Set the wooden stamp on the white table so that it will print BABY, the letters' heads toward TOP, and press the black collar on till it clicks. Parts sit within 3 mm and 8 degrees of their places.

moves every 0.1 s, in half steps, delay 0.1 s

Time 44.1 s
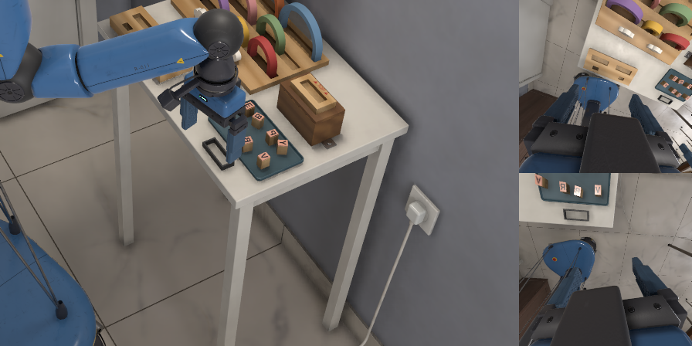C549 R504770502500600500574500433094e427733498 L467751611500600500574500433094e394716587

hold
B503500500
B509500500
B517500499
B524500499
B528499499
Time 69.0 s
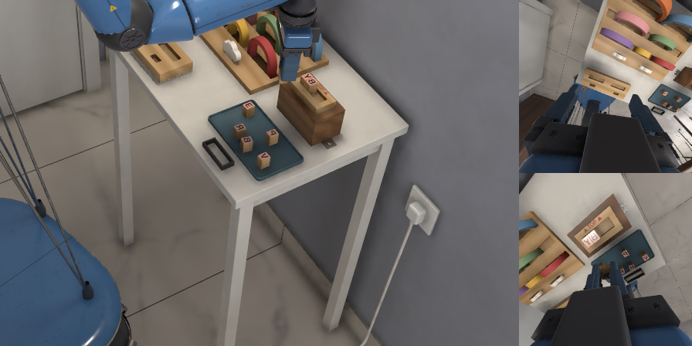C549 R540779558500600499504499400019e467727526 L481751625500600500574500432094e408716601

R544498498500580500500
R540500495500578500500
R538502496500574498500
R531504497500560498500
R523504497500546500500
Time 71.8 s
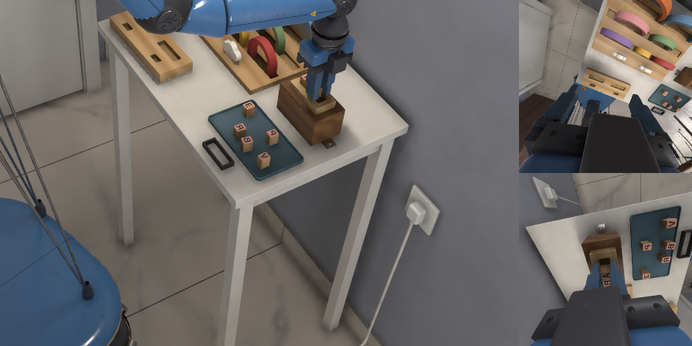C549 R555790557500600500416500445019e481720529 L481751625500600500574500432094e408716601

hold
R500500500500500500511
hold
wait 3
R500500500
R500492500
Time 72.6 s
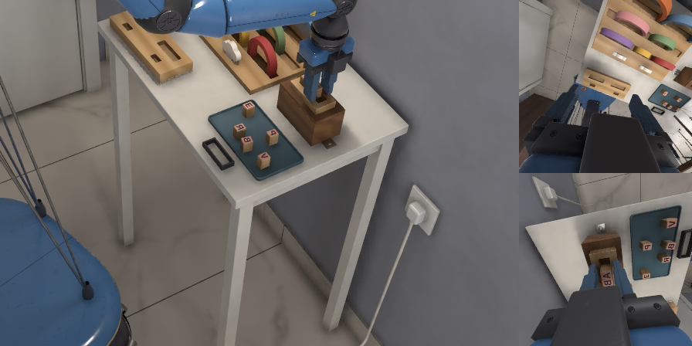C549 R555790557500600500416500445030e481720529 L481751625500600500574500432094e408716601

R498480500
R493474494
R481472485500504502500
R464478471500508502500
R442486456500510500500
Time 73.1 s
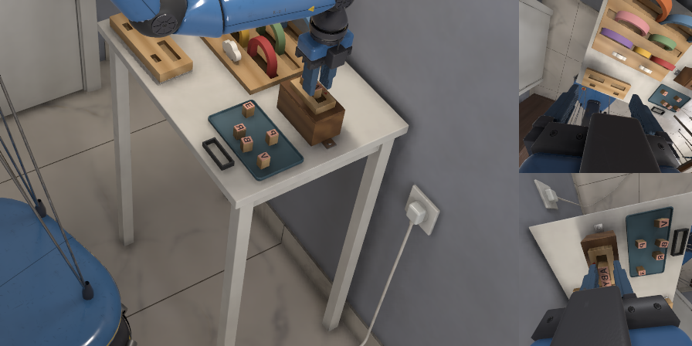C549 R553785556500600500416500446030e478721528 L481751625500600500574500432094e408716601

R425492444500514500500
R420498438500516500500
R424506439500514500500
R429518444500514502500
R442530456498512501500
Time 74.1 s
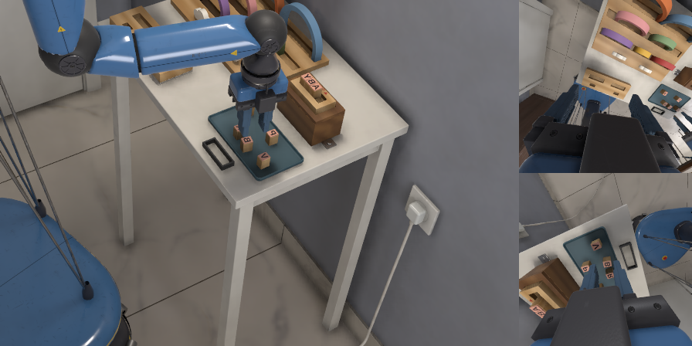C549 R524794533500600500407500463030e446732514 L481751625500600500574500432094e408716601

R500516500
hold
hold
hold
hold
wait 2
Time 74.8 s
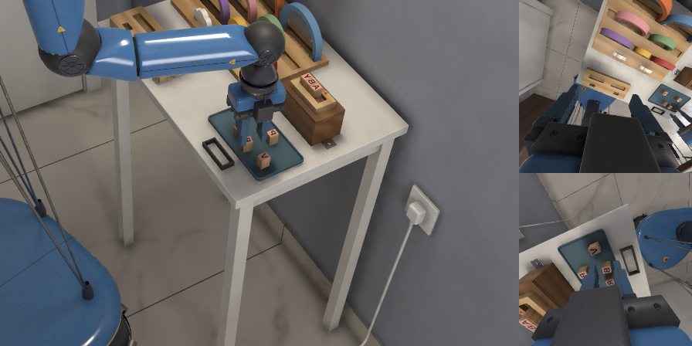C549 R523799533500600500407500463030e446732515 L481751625500600500574500432094e408716601

hold
R496510507
R493522513
R495528511
R496530509
R499524506
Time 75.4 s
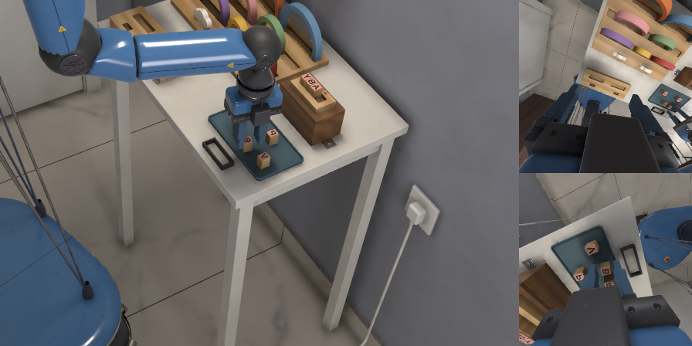C549 R523804535500600500407500463030e446732515 L481751625500600500574500432094e408716601

R500518502
hold
hold
R500500498500500500470
hold
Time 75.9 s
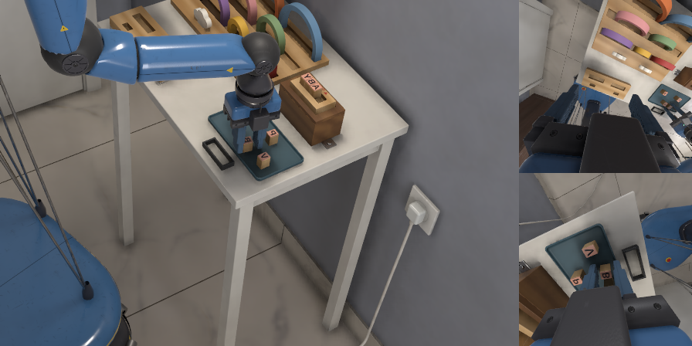C549 R522807536500600500407500463030e447732515 L481751625500600500574500432094e408716601

R500500500
hold
hold
hold
hold
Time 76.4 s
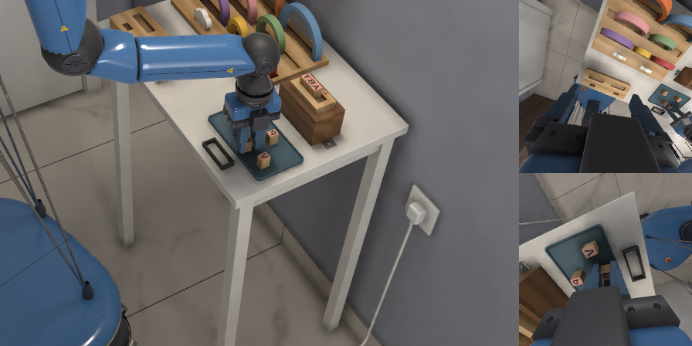C549 R522807536500600500407500463019e447732515 L481751625500600500574500432094e408716601

hold
R500482500
R500460500
R502432500
R507408504
R525404514500496500500
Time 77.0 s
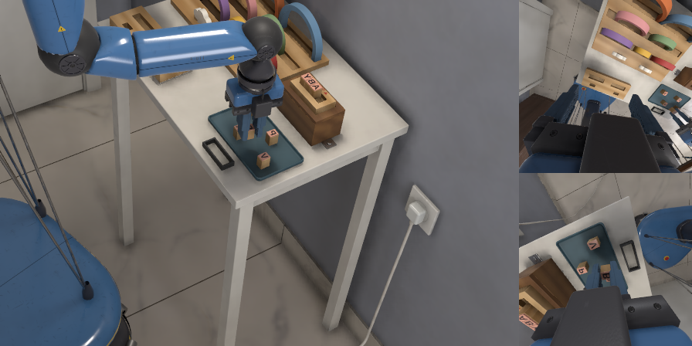C549 R523793536500600500407500463019e446732515 L481751625500600500574500432094e408716601

R547414525500490500500
R573440538500488502500
R592470546500486502500
R595490549500484500500
R590498546500484498500
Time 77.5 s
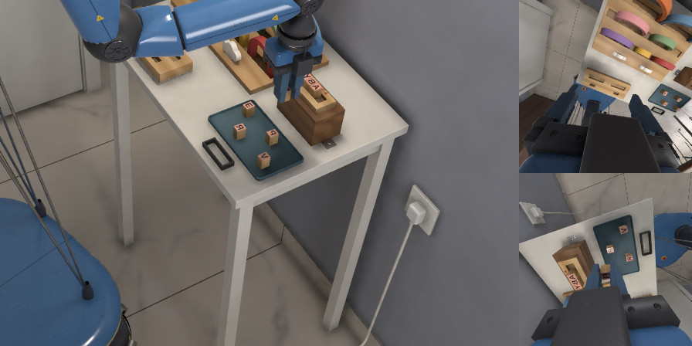C549 R541779545499600500411499454019e462729520 L481751625500600500574500432094e408716601

R573502538500488498500
R555504527500490498500
R533508518
R518512510502498500500
R507508504502498500500
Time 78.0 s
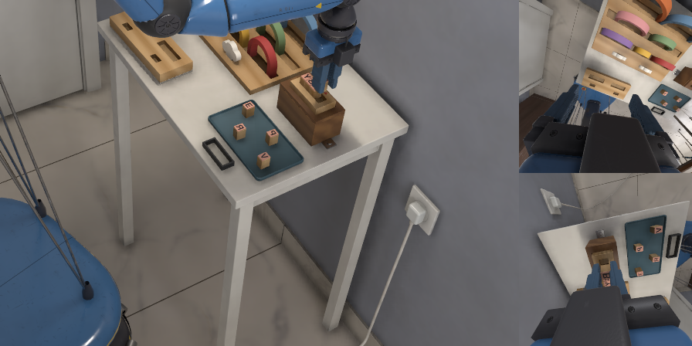C549 R557781553500600500416500446019e481720527 L481751625500600500574500432094e408716601

hold
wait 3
R500500500
hold
hold
R500508500
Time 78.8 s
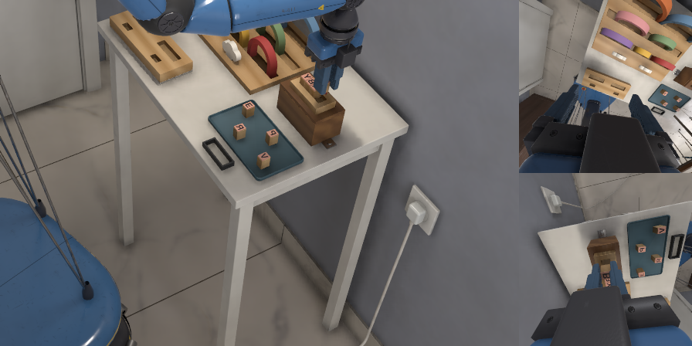C549 R557782553500600500416500445019e482719528 L481751625500600500574500432094e408716601

R498516501
R498518501
R498518501
R500516500
R500514500
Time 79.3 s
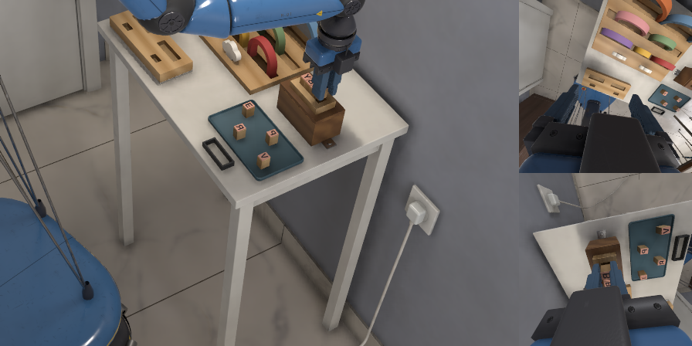C549 R557786554499600500416500445019e482719528 L481751625500600500574500432094e408716601

R500512500
R498510500
R498508500
R500506500
hold
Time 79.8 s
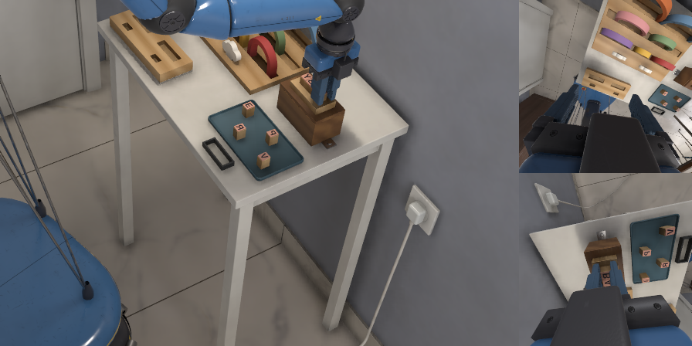C549 R557790554499600500416500445019e483719528 L481751625500600500574500432094e408716601

hold
hold
R500502500500500500515
hold
hold
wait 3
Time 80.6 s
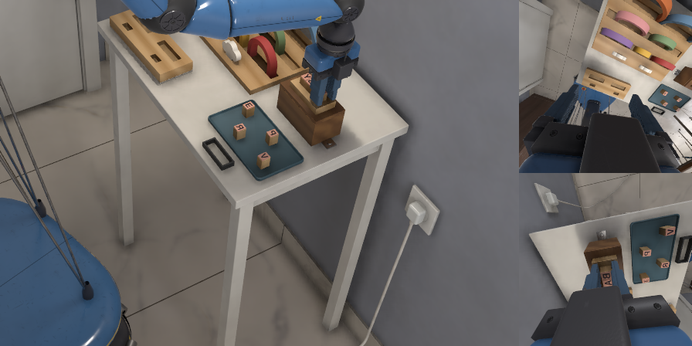C549 R557790554500600500416500445030e483719528 L480751625500600500574500432094e408716601

R498492500
R498476500
R489466493
R473464485
R451470474
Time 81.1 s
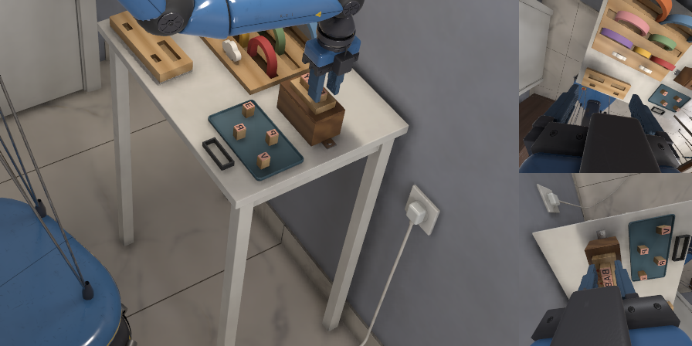C549 R556786553500600500416500445034e481720527 L481751625500600500574500432094e408716601

R427482462
R410492454
R407496452
R407500452
R408504452
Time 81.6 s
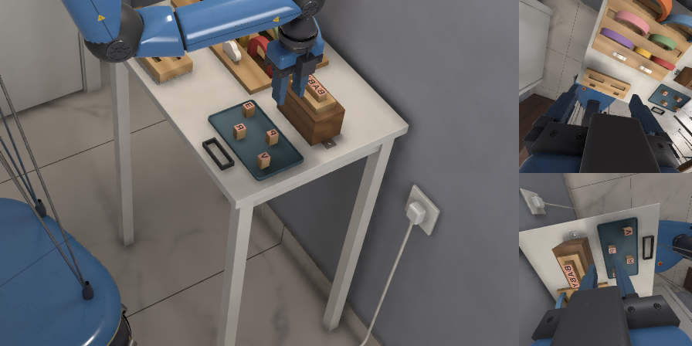C549 R536781543500600501416500445034e460729520 L481751625500600500574500432094e408716601

R412510455
R423520460
R438534467
R456544477
R473550485
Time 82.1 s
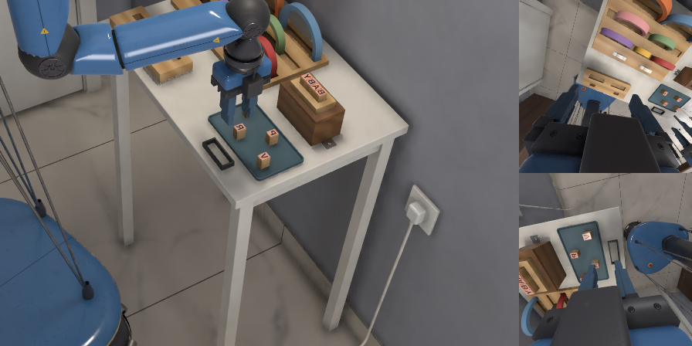C549 R514785532500600501416500445034e437733512 L480751625500600500574500432094e408716601

R485554492
R495546497
R498532500
R500516500
R500506500
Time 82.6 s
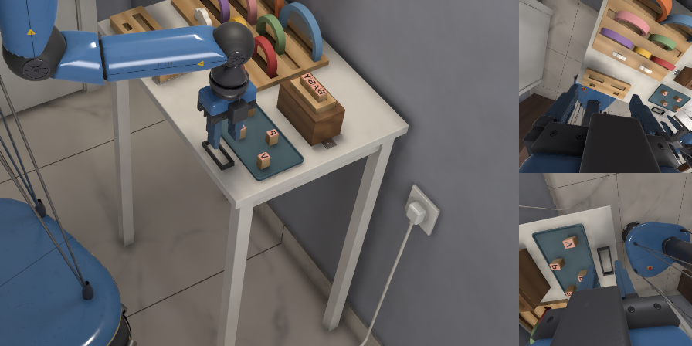C549 R510798530499600500416500445034e433733511 L481751625500600500574500432094e408716601

R500500500
hold
hold
hold
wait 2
R497510503
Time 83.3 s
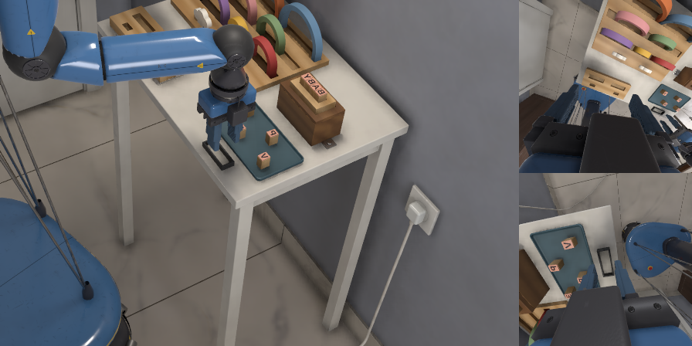C549 R510799530500600500416500445034e433733511 L481751625500600500574500432094e408716601

R494522509
R491532512
R491536514
R493532511
R497526505
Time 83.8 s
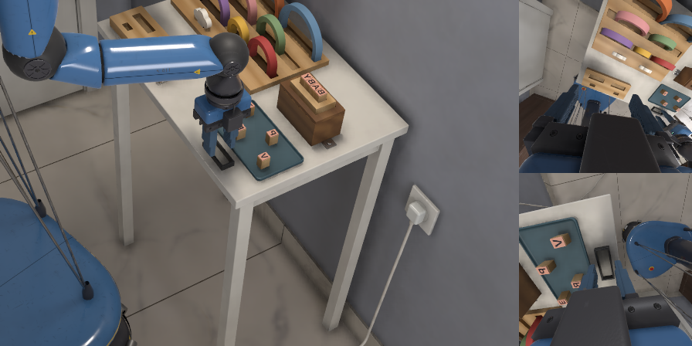C549 R508806532499600500416499445034e433733511 L481751625500600500574500432094e408716601

R500520502
R500516500500500500466
R500510500
R500504500
hold
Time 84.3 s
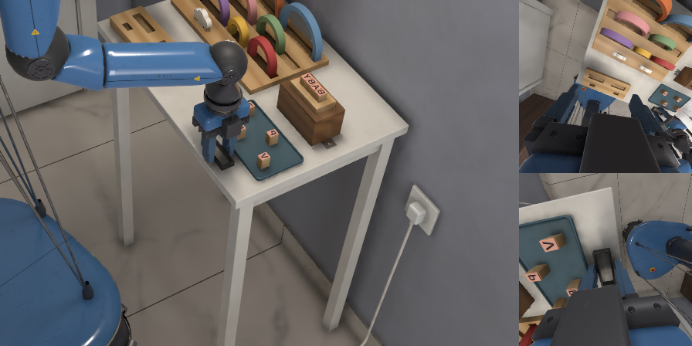C549 R508811533499600500416499445034e434733512 L481751625500600500574500432094e408716601

R498500500
hold
hold
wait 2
R500484500
R500464500
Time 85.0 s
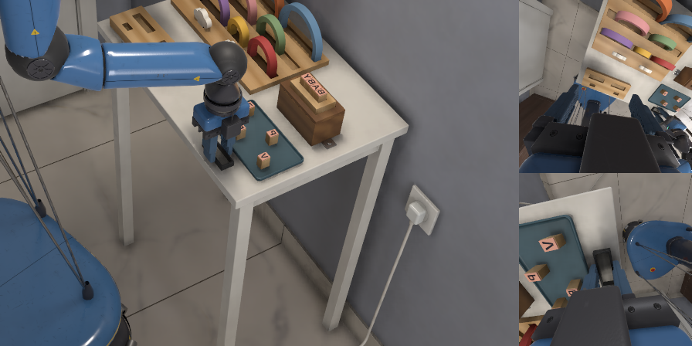C549 R508811533499600500416499445027e434733511 L481751625500600500574500432094e408716601

R500438500
R502414500
R509402504
R522406513
R547428529
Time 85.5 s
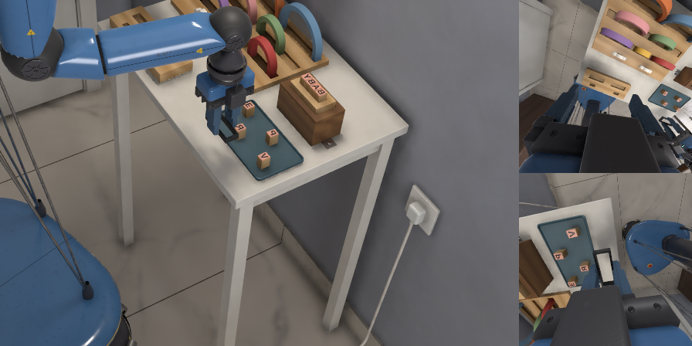C549 R510790534500600500416500445027e432733511 L480751625500600500574500432094e408716601

R572452545
R586476555500500500500
R589492558
R590498556
R588498555
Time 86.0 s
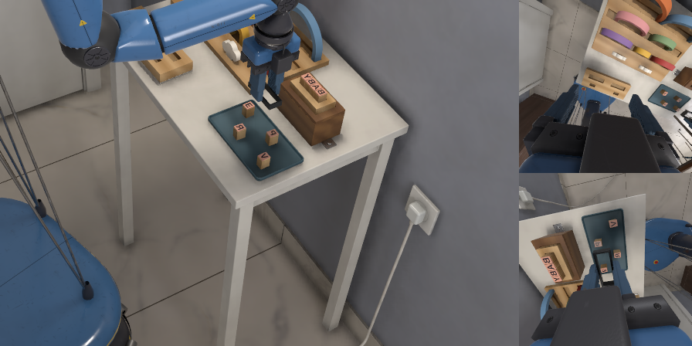C549 R531781547499600500416499445027e454731518 L481751625500600500574500432094e408716601

R578498551
R568500542
R554504533
R539508526
R525510516
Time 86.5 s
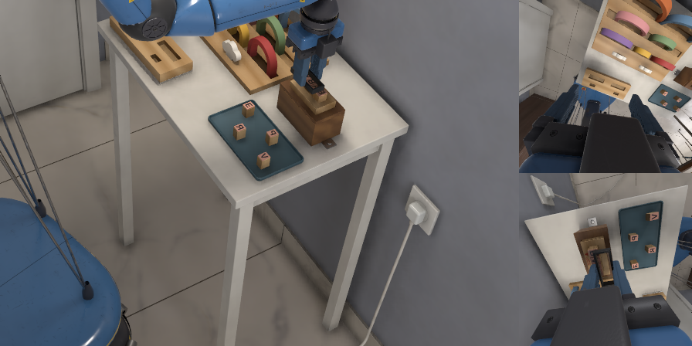C549 R550782559499600500416499445027e475723528 L481751625500600500574500432094e408716601

R515510508
R505506503
hold
R498500500
hold
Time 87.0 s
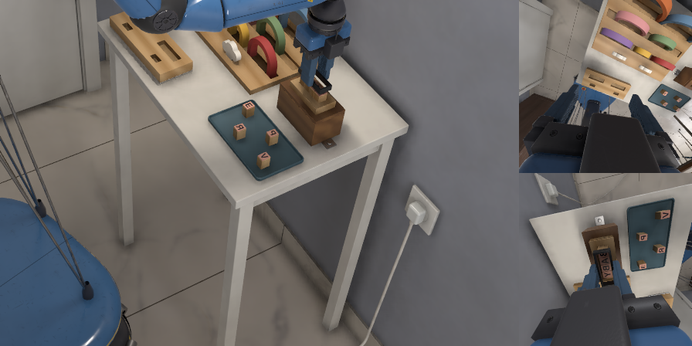C549 R553784561500600500416500445027e479720530 L481751625500600500574500432094e408716601

hold
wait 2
R500504500500502500500
R500508500
R500510500
R500512500
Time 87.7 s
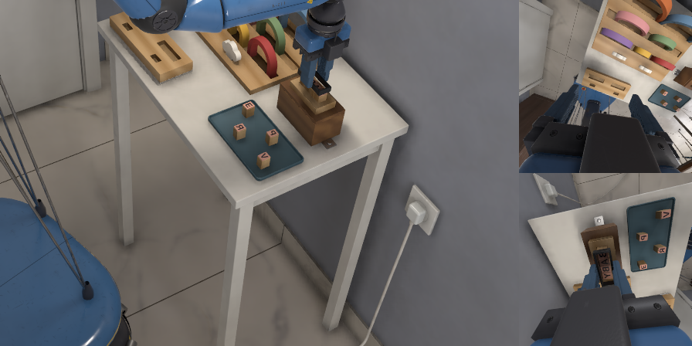C549 R553785561500600500416500446027e479720530 L481751625500600500574500432094e408716601

R500514500
R498514500
R498508500
hold
hold
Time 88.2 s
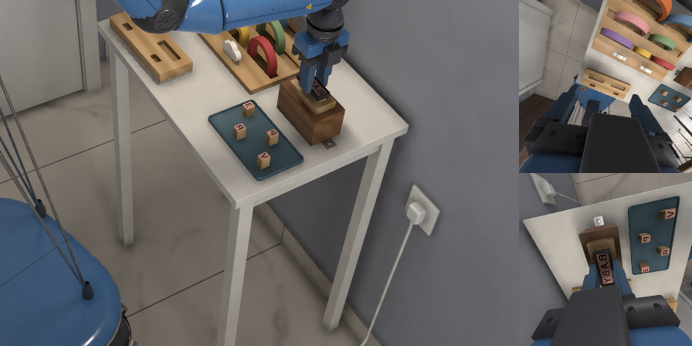C549 R552788561500600500416500446027e479720530 L481751625500600500574500432094e408716601

R500504500
R500510498
R500514498
R498514500
R498516500
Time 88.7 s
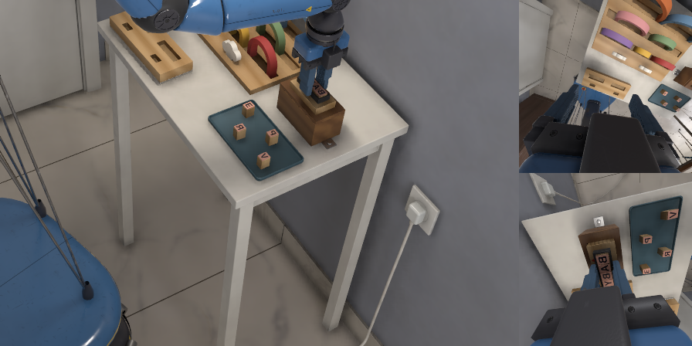C549 R553790561500600500416500446027e480720530 L481751625500600500574500432094e408716601

R498522500
R498524500
R498526500
hold
hold
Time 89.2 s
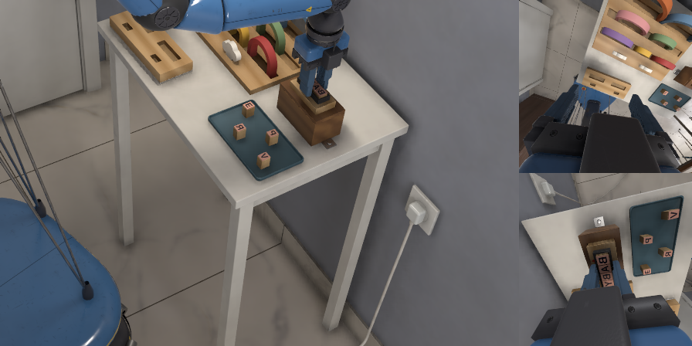C549 R553790561500600500416500446027e481719530 L480751624500600500574500432094e408716601

R496516499
R496506499
R496498499
R498494501
R498492501
hold
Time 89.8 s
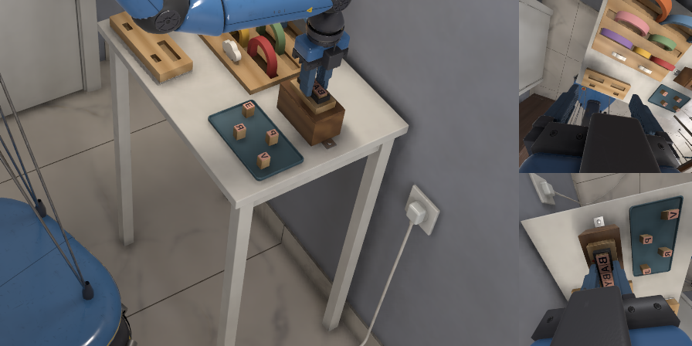C549 R553790561500600500416500446027e479720530 L481751625500600500574500432094e408716601

hold
hold
hold
R498502500
R498506500500500500533
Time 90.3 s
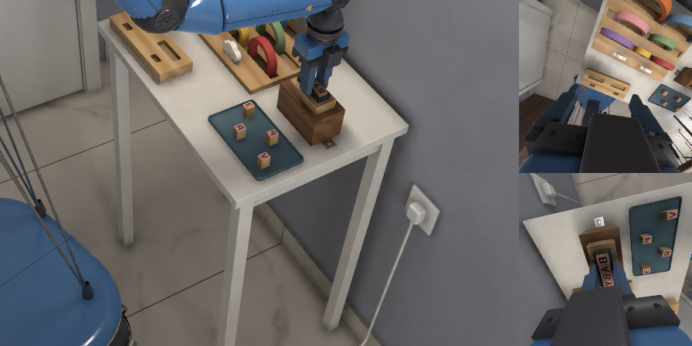C549 R553789561500600500416500446027e479720530 L481751625500600500574500432094e408716601

R498506500
hold
hold
hold
hold
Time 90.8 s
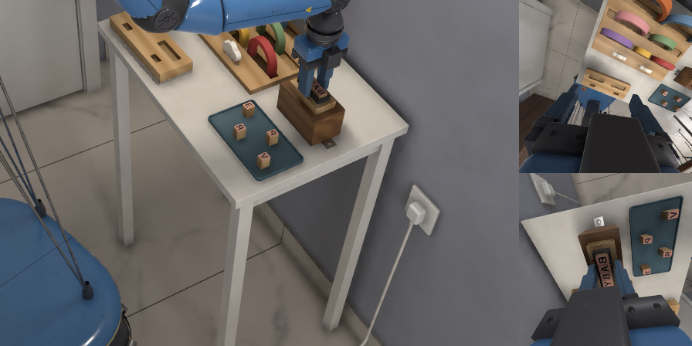C549 R553790561500600500416500446048e479720530 L481751625500600500574500432094e408716601

hold
hold
R498496500
R500486500
R498470500
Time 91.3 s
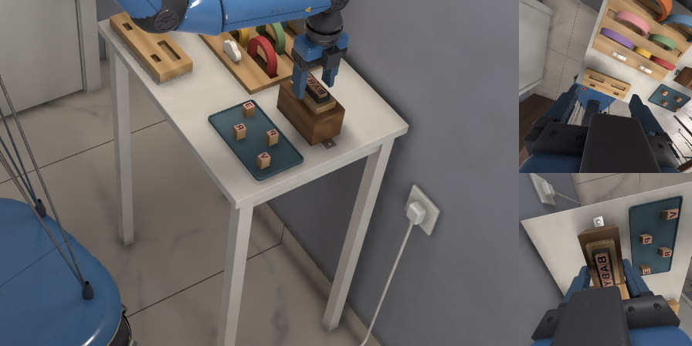C549 R552790561500600500416500446060e479720530 L481751625500600500574500432094e408716601

R492446492
R482430481
R465434465
R450452451500500502500
R448470451
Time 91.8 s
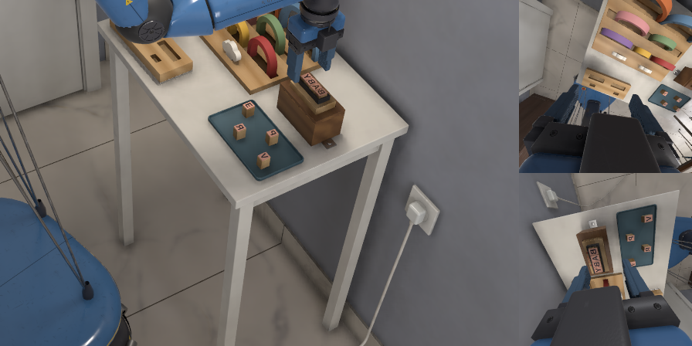C549 R547774555501600500416501446060e474724527 L481751625500600500574500432094e408716601

R456480459
R470488470
R483494484
R494498492
hold
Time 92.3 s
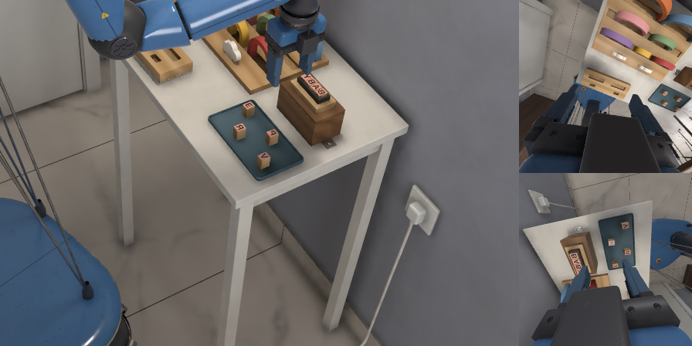C549 R538770547500600500416500446060e464728522 L481751625500600500574500432094e408716601

hold
hold
hold
hold
hold
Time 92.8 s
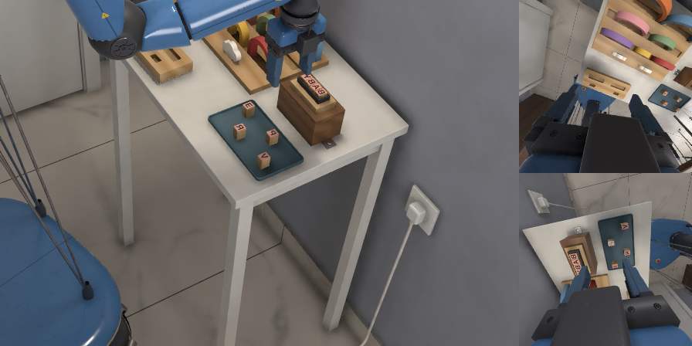C549 R538770546500600500416500446060e464728522 L481751625500600500574500432094e408716601

hold
hold
hold
hold
hold
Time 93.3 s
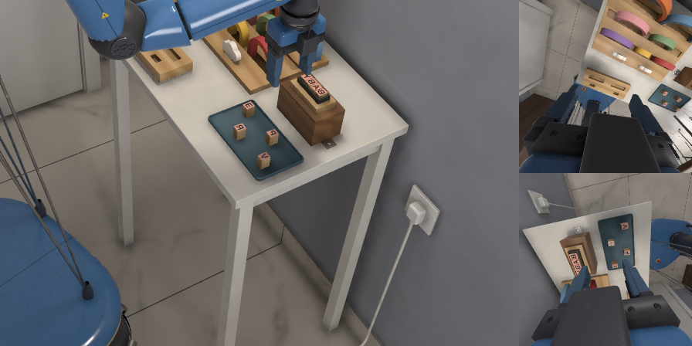C549 R538770547500600500416500446060e464728522 L481751625500600500574500432094e408716601

done
